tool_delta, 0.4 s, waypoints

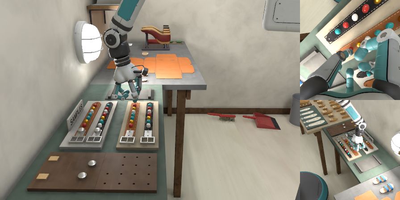R -66 398 922, 24 97 -1, -97 24 3, 20, tips 0 0 146, 26 -8 108, 16 22 108, -16 22 108, -26 -8 108. Base. Camera 437, 0 40 92, 100 1 0

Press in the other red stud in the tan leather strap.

R500505522500500500501t500499500i500500500m500500500r500500500l500500500 B500500500
